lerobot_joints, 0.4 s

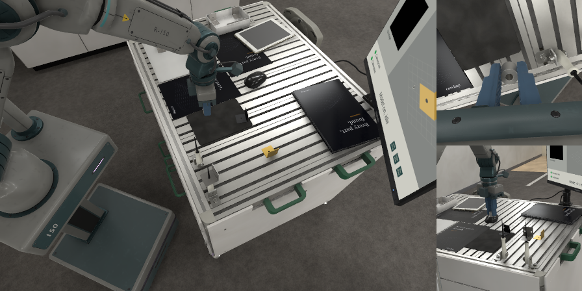R joints -31 36 22 97 -17 50 31, 421 391 169, 0 0 -100, 50 -87 0, 18. Torso joints 554. Camera 633 -35 723, -20 48 -85, 94 35 -2
{"j1.pos": -30.9, "j2.pos": 36.1, "j3.pos": 22.5, "j4.pos": 97.5, "j5.pos": -17.0, "j6.pos": 49.9, "j7.pos": 30.9, "grip.pos": 16, "t1.pos": 554.1}

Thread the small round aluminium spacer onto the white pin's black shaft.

{"j1.pos": -21.9, "j2.pos": 26.1, "j3.pos": 24.4, "j4.pos": 103.6, "j5.pos": -12.9, "j6.pos": 53.5, "j7.pos": 22.1, "grip.pos": 0, "t1.pos": 554.1}
